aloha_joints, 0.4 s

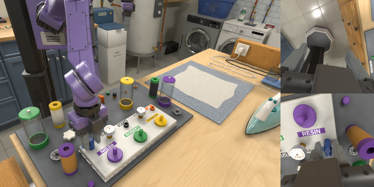R joints 146 40 -68 82 40 -60 -15, 215 -735 74, 0 0 -100, -84 -55 0, 28. L joints 126 5 77 87 95 101 -136, 417 -75 247, 0 0 -100, 0 -100 0, 94. Torso joints 751. Base. Camera 244 -1114 509, 23 79 -56, 97 -22 8
[2.202, 0.089, 1.336, 1.512, 1.665, 1.769, -2.375, 1.00, 2.551, 0.704, -1.188, 1.440, 0.695, -1.054, -0.257, 0.30, 0.751, 0.000, 0.000, 0.000]

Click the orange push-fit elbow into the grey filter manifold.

[2.202, 0.089, 1.337, 1.514, 1.665, 1.769, -2.375, 1.00, 2.572, 0.675, -1.208, 1.449, 0.698, -1.083, -0.244, 0.30, 0.751, 0.000, 0.000, 0.000]
